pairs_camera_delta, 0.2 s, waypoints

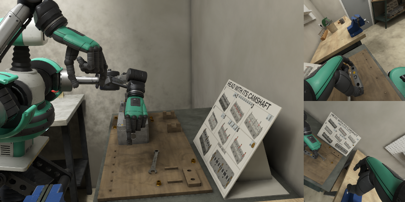R -154 -47 693, 5 97 25, 100 -6 5, 30, tips 15 16 125, 15 78 126, 6 44 74, -10 40 66, -22 39 59. L -81 121 993, -12 97 23, -12 -25 96, 49, tips 15 -3 125, 15 -88 125, 6 -45 63, -10 -42 56, -22 -42 51. Base. Camera 1341, -5 -97 -26

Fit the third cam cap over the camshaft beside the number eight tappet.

R: position x=+0 y=+0 z=+0 grip=+1 thumb thumb_x=+0 thumb_y=+0 thumb_z=+0 middle middle_x=+0 middle_y=+0 middle_z=+0 ring ring_x=+0 ring_y=+0 ring_z=+0 little little_x=+0 little_y=+0 little_z=+0 | L: position x=-2 y=-25 z=+34 rotation rx=+1.0 ry=+18.7 rz=+5.6 grip=-15 thumb thumb_x=+1 thumb_y=-17 thumb_z=+0 index index_x=+1 index_y=+17 index_z=-1 middle middle_x=+0 middle_y=+1 middle_z=+1 ring ring_x=+0 ring_y=+0 ring_z=+0 little little_x=+1 little_y=+0 little_z=+0
